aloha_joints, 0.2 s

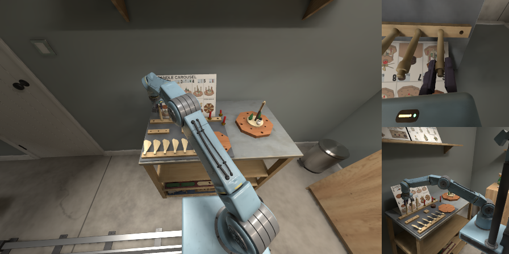R joints -31 57 -1 47 -24 79 -6, 678 365 143, 16 5 -99, -27 96 0, 16. Torso joints 494. Base. Camera 19 181 661, 68 -3 -73, -5 -100 0
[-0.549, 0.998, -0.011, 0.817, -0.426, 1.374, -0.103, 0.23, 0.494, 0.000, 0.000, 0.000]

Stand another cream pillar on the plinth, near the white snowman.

[-0.549, 0.998, -0.011, 0.817, -0.426, 1.374, -0.103, 0.00, 0.494, 0.000, 0.000, 0.000]
